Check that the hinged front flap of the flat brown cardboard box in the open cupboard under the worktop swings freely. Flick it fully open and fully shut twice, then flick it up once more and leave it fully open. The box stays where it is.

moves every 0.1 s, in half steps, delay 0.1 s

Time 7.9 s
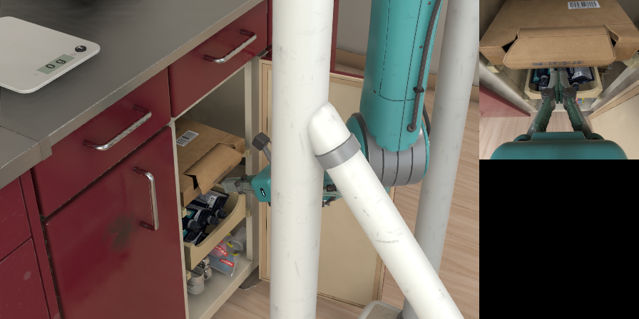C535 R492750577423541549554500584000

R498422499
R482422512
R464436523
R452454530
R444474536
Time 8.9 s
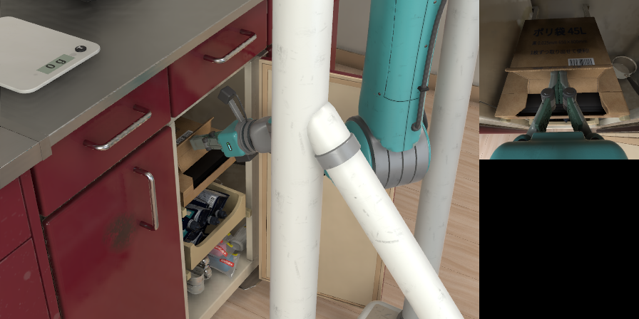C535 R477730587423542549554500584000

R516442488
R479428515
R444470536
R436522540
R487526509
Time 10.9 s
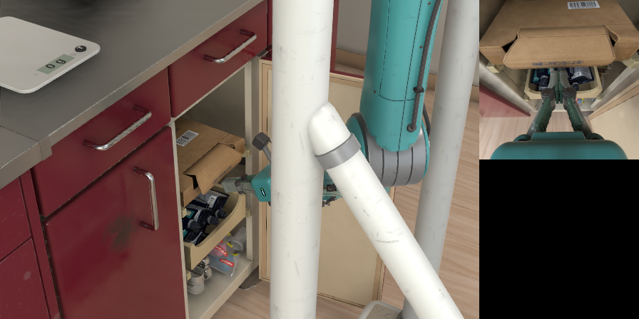C535 R492750577423541549554500584000

R500422500
R482420512
R464436523
R451456532
R441476537
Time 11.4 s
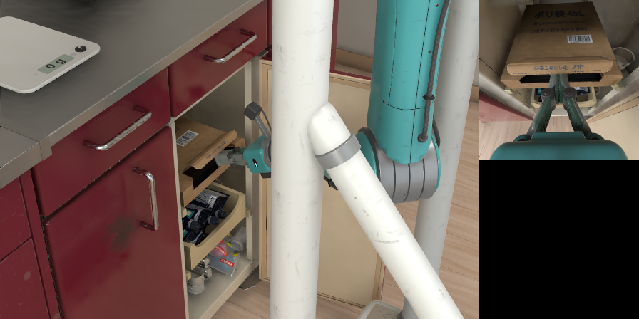C535 R488733580424542549554500584000

R441490537
R462498524
hold
hold
hold
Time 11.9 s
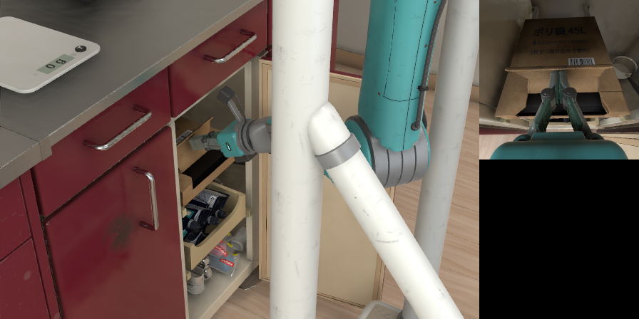C535 R476730587423542549554500584000

hold
hold
hold
R504496501
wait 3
R523496486500500500540
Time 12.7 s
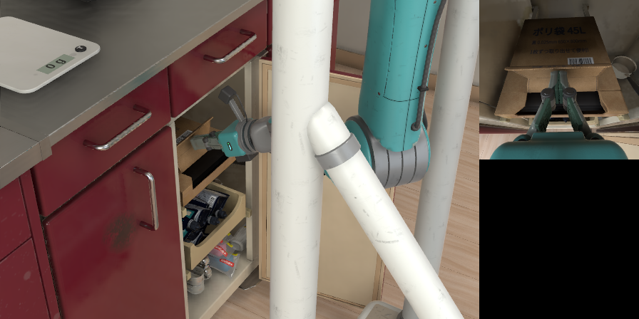C535 R477730587423542549554500584000

R549492468500500500540
R568490451500500500540
R580486440500500500540
R581486428500500500540
R575486420502500501540
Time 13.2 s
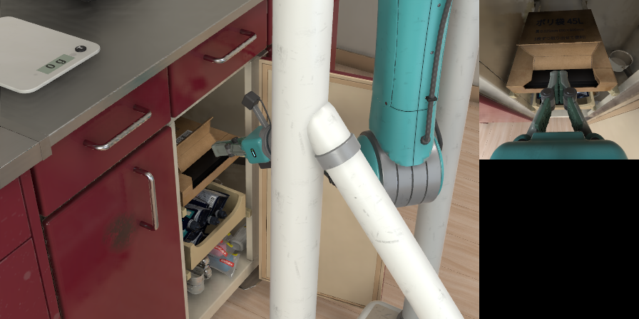C535 R491728577424543549554500584004

R563484410502500501540
R548484404500500500540
R531488413499500502537
R519492435
R508494465
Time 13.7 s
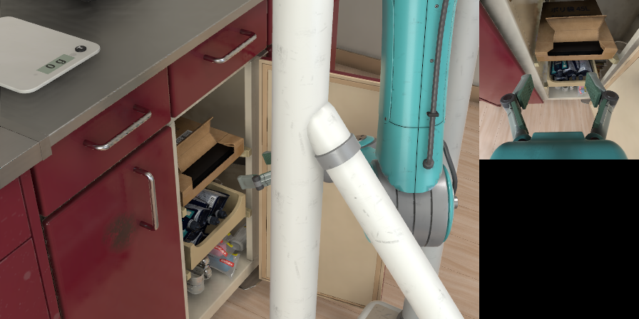C535 R506725554424543549554500584089

R503496488
R501498498
hold
hold
hold
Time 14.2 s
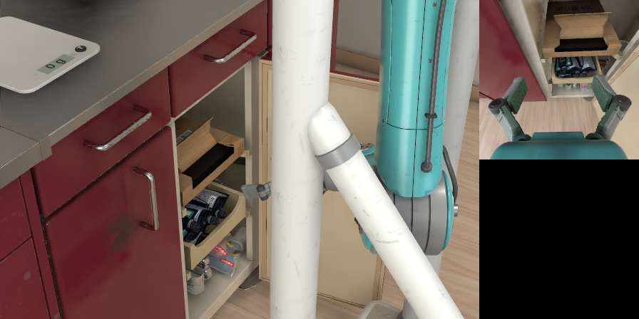C535 R507725549423542549554500584096

hold
hold
hold
hold
hold
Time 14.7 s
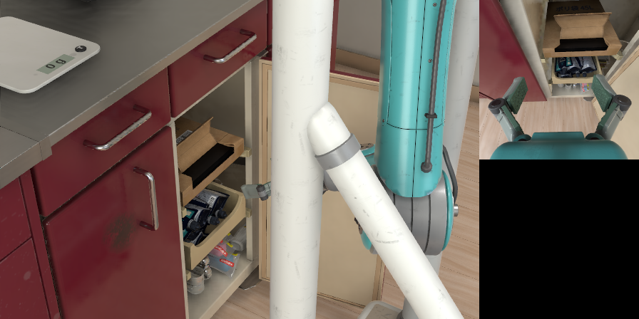C535 R507725549423542549554500584096

done
